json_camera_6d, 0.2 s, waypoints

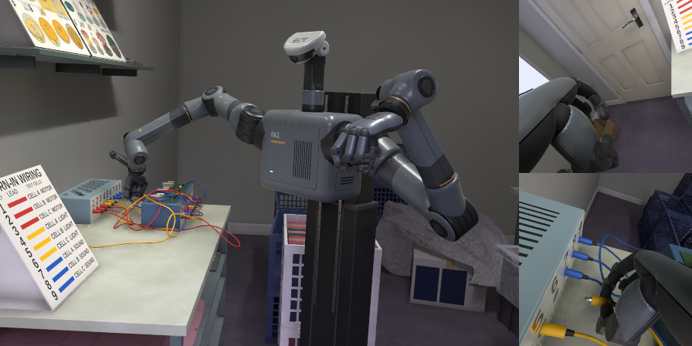R -499 99 2072, -37 92 13, 24 -4 97, 0, tips 16 34 107, 25 54 109, 6 45 64, -14 43 57. L 185 0 1073, -20 98 4, 79 14 59, 10, tips 18 -28 107, 26 -65 109, 6 -44 75, -13 -40 67. Base. Camera 1307, 4 -99 -16
{"right": {"position": [-0.499, 0.099, 2.072], "rotation": [-0.897, -0.389, 0.210, 0.242, -0.037, 0.969], "gripper": 0.000, "thumb": [0.016, 0.034, 0.107], "index": [0.025, 0.054, 0.109], "middle": [0.006, 0.045, 0.064], "ring": [-0.014, 0.043, 0.057]}, "left": {"position": [0.185, 0.000, 1.073], "rotation": [-0.574, -0.153, 0.804, 0.793, 0.141, 0.593], "gripper": 0.010, "thumb": [0.018, -0.028, 0.107], "index": [0.026, -0.065, 0.109], "middle": [0.006, -0.044, 0.075], "ring": [-0.013, -0.040, 0.067]}, "base": [0.000, 0.000, 0.000]}

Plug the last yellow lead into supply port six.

{"right": {"position": [-0.500, 0.099, 2.071], "rotation": [-0.897, -0.388, 0.209, 0.242, -0.037, 0.970], "gripper": 0.000, "thumb": [0.021, 0.047, 0.100], "index": [0.024, 0.042, 0.101], "middle": [0.006, 0.045, 0.064], "ring": [-0.013, 0.042, 0.057]}, "left": {"position": [0.184, 0.000, 1.073], "rotation": [-0.574, -0.152, 0.804, 0.793, 0.141, 0.593], "gripper": 0.010, "thumb": [0.017, -0.028, 0.107], "index": [0.025, -0.065, 0.108], "middle": [0.006, -0.044, 0.074], "ring": [-0.013, -0.040, 0.066]}, "base": [0.000, 0.000, 0.000]}
